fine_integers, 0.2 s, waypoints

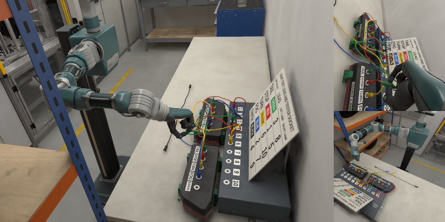R 604 -446 202, 39 -11 -91, 53 84 12, 0, tips 18 36 106, 20 58 108, 6 45 62, -10 44 55, -22 42 50. Base. Camera 780 -1138 788, -28 79 -55, 96 27 -10
60412,-44604,20249,7865,26022,84,13,1759,3642,10563,1976,5785,10798,642,4526,6206,-997,4360,5535,-2213,4186,5035,0,0,0

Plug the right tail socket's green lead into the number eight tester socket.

66872,-44520,22502,7229,25053,-294,0,2058,5342,9563,2176,4185,9798,646,4451,6280,-1007,4383,5518,-2179,4187,5036,-16,-27,1
